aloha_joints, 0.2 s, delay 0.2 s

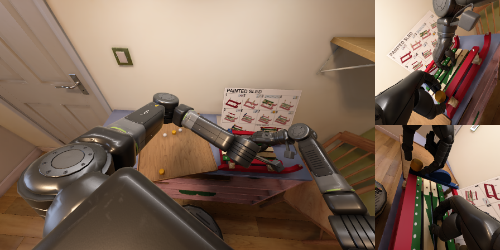R joints 54 16 -51 60 79 -75 -64, 527 -48 79, 1 1 -100, -1 100 1, 15, tips 15 32 124, 24 62 125, 6 62 125, -10 40 66, -22 39 59. L joints 71 21 -91 117 33 -98 99, 395 11 147, 0 0 -100, -100 -9 0, 32, tips 15 -23 124, 23 -70 125, 6 -70 126, -10 -40 66, -22 -39 60. Torso joints 368. Base. Head 34 49. Camera 54 46 658, 54 37 -75, 57 -82 0
[1.231, 0.358, -1.595, 2.042, 0.578, -1.706, 1.728, 0.34, 0.015, -0.023, 0.124, 0.023, -0.070, 0.125, 0.006, -0.070, 0.126, -0.010, -0.040, 0.066, -0.022, -0.039, 0.060, 0.940, 0.274, -0.884, 1.053, 1.384, -1.301, -1.111, 0.16, 0.015, 0.032, 0.124, 0.024, 0.062, 0.125, 0.006, 0.062, 0.125, -0.010, 0.040, 0.066, -0.022, 0.039, 0.059, 0.368, 0.000, 0.000, 0.000, 0.601, 0.849]

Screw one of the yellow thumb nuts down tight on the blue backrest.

[1.244, 0.380, -1.606, 2.050, 0.583, -1.651, 1.669, 0.24, 0.015, -0.028, 0.124, 0.023, -0.067, 0.125, 0.006, -0.064, 0.126, -0.010, -0.040, 0.066, -0.021, -0.039, 0.059, 0.920, 0.272, -0.884, 1.020, 1.386, -1.286, -1.146, 0.31, 0.013, 0.016, 0.127, 0.024, 0.062, 0.126, 0.007, 0.062, 0.125, -0.010, 0.041, 0.066, -0.021, 0.039, 0.059, 0.368, 0.000, 0.000, 0.000, 0.599, 0.849]
